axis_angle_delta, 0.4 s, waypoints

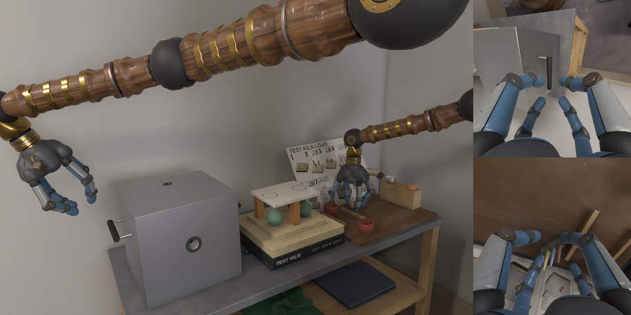R 715 -405 34, -1 0 -100, 41 91 0, 98, tips 0 -45 179, 34 0 183, 0 73 179, -32 0 181. L 718 603 299, 0 -46 -89, -71 63 -32, 47, tips 0 34 179, 34 0 178, 0 -34 178, -34 0 178. Base. Camera -170 613 600, 85 -46 -26, -49 -87 -5

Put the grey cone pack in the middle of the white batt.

right position: 0.1 0.1 3.2; rotation: -0.27 -0.67 0.69 0.7; thumb: 0.0 0.0 0.0; index: -0.7 0.0 -0.2; middle: 0.0 0.0 0.0; ring: 0.8 0.0 -0.3
left position: 0.0 0.0 0.0; gripper: 4.8; index: 0.0 0.0 0.0; middle: 0.0 0.0 0.0; ring: 0.0 0.0 0.0
base: 0.0 0.0 0.0
